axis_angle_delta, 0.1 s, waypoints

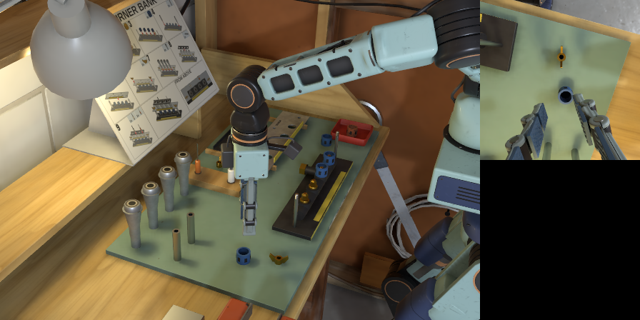R 414 331 116, 0 -1 -100, -49 87 -1, 41. Base. Camera 55 1199 835, 34 -78 -53, -91 -41 2

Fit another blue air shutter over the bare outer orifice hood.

position: 0.3 1.0 -3.1; rotation: 0.72 -0.21 0.66 0.8
base: 0.0 0.0 0.0
